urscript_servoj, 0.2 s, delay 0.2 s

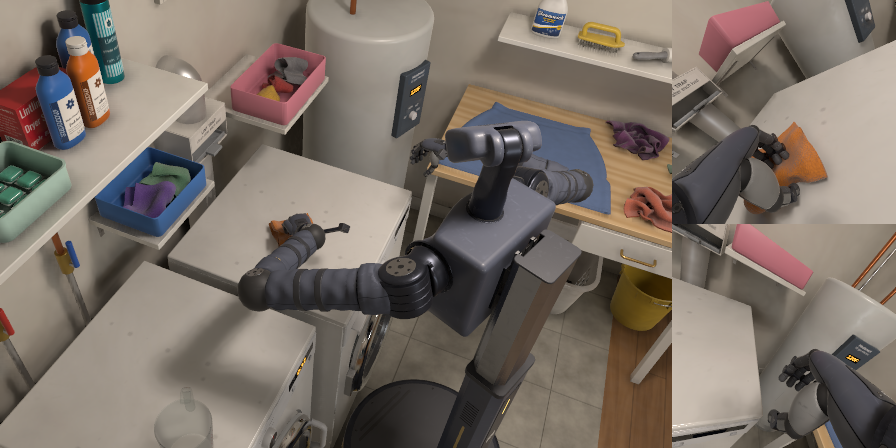R joints -22 63 18 129 41 -57 44, 459 -376 986, 22 11 -97, 97 -15 21, 42, tips 15 19 124, 21 75 125, 4 75 125, -13 76 122, -27 78 109. L joints 69 35 -102 102 14 -43 78, 564 38 873, 21 -15 -97, -87 43 -26, 35, tips 15 -22 125, 21 -72 125, 4 -72 125, -13 -71 121, -27 -73 109. Torso joints 744. Base. Camera -346 933 2224, 46 -53 -71, -71 -70 6
servoj([-0.3869, 1.0943, 0.3109, 2.2551, 0.7198, -0.9993, 0.7634]) # right
rq_move(144) # right
set_thumb([0.015, 0.019, 0.124]) # right
set_index([0.021, 0.075, 0.125]) # right
set_middle([0.004, 0.075, 0.125]) # right
set_ring([-0.013, 0.076, 0.122]) # right
set_little([-0.027, 0.078, 0.109]) # right
servoj([1.2105, 0.6050, -1.7754, 1.7719, 0.2439, -0.7466, 1.3650]) # left
rq_move(161) # left
set_thumb([0.015, -0.022, 0.125]) # left
set_index([0.021, -0.072, 0.125]) # left
set_middle([0.004, -0.072, 0.125]) # left
set_ring([-0.013, -0.071, 0.121]) # left
set_little([-0.027, -0.073, 0.109]) # left
set_torso([0.744])
set_base([0.000, 0.000, 0.0000])

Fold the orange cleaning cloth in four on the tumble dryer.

servoj([-0.3829, 1.0963, 0.3067, 2.2524, 0.7205, -0.9987, 0.7641]) # right
rq_move(143) # right
set_thumb([0.015, 0.018, 0.124]) # right
set_middle([0.004, 0.076, 0.125]) # right
servoj([1.2268, 0.5857, -1.7819, 1.7416, 0.2870, -0.7368, 1.3447]) # left
rq_move(200) # left
set_thumb([0.015, -0.030, 0.125]) # left
set_index([0.021, -0.065, 0.125]) # left
set_middle([0.004, -0.063, 0.125]) # left
set_ring([-0.013, -0.063, 0.121]) # left
set_little([-0.027, -0.066, 0.109]) # left
set_base([0.000, 0.000, -0.0005])
